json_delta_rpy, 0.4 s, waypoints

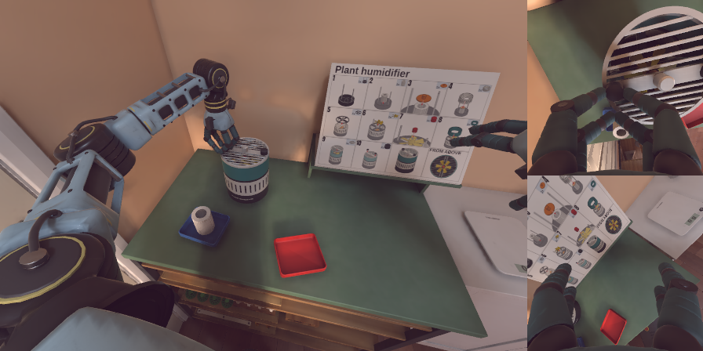R 556 -148 1185, 63 11 -77, -36 -84 -41, 112, tips 19 -66 131, 19 66 131, -19 66 131, -19 -66 131. L 515 446 1016, 0 0 -100, 12 -99 0, 20, tips 18 17 130, 19 -19 131, -19 -6 127, -19 6 127. Base. Head 32 44. Camera 124 45 1415, 61 38 -69, 53 -85 0

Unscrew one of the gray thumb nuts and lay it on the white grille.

{"right": {"position": {"x": -0.3, "y": -0.3, "z": 0.1}, "rotation": {"roll": 0.1, "pitch": 0.0, "yaw": 0.0}, "thumb": {"thumb_x": 0.0, "thumb_y": 0.2, "thumb_z": 0.1}, "index": {"index_x": 0.0, "index_y": -0.2, "index_z": 0.1}, "middle": {"middle_x": 0.0, "middle_y": -0.2, "middle_z": 0.1}, "ring": {"ring_x": 0.0, "ring_y": 0.3, "ring_z": 0.1}}, "left": {"position": {"x": 11.5, "y": -14.8, "z": 0.2}, "rotation": {"roll": 0.0, "pitch": 0.1, "yaw": 59.4}, "grip": 0.04, "thumb": {"thumb_x": 0.0, "thumb_y": -8.2, "thumb_z": -2.8}, "index": {"index_x": 0.0, "index_y": 18.2, "index_z": -6.5}, "middle": {"middle_x": 0.0, "middle_y": 4.6, "middle_z": -2.0}, "ring": {"ring_x": 0.0, "ring_y": -4.3, "ring_z": -2.0}}, "head": {"pan": -0.1, "tilt": 0.0}}
